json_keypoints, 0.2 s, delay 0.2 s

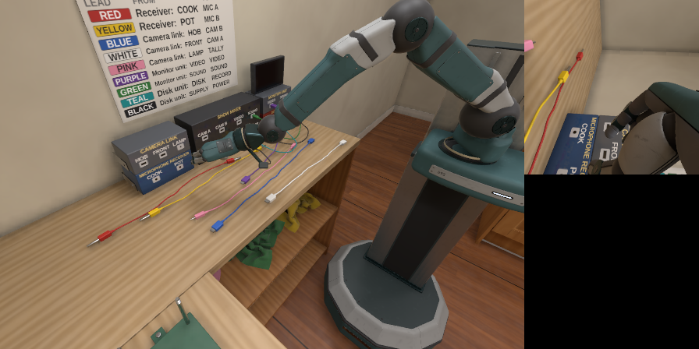R 546 -578 122, 5 -78 -62, 96 -13 25, 19, tips 15 23 124, 16 70 125, 6 44 74. Base. Camera 877 -42 540, -59 -52 -62, -66 75 0
{"arm": {"points": [539.8, -484.5, 196.4, 527.7, -575.7, 116.9, 564.7, -580.8, 126.5], "thumb": [14.9, 23.4, 124.0], "index": [15.6, 70.2, 125.1], "middle": [6.4, 43.7, 74.1]}, "base": [0.0, 0.0, 0.000]}

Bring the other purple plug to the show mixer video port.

{"arm": {"points": [479.3, -496.9, 202.9, 474.8, -535.6, 87.8, 503.8, -557.6, 100.5], "thumb": [15.0, 23.3, 123.9], "index": [15.5, 70.2, 125.0], "middle": [6.2, 43.6, 73.6]}, "base": [0.1, 0.0, 0.000]}
